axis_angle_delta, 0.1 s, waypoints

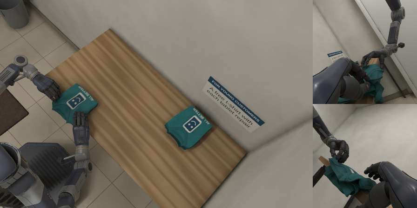R 386 -88 807, 51 67 -53, 32 42 85, 87, tips 15 -4 124, 21 99 126, 3 98 126, -13 98 122, -27 95 107. L 370 79 831, 0 -67 -74, -15 73 -66, 0, tips 17 -45 122, 21 -59 126, 4 -53 125, -13 -50 121, -28 -51 109. Base. Camera 241 -593 2163, 34 21 -92, 70 -71 10

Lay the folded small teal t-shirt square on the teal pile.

right position: 0.2 0.7 0.0; rotation: 0.72 0.32 0.61 0.2; gripper: 9.2; thumb: 0.0 -0.3 0.0; index: 0.0 0.1 0.0; middle: 0.0 0.2 0.0; ring: 0.0 0.2 0.0; little: -0.1 0.5 -0.2
left position: -0.1 0.0 0.0; thumb: 0.3 -2.4 -1.2; index: -0.1 1.9 -0.8; middle: 0.1 0.6 -0.3; ring: 0.0 0.0 0.0; little: 0.0 0.0 0.0
base: 0.0 0.0 0.0
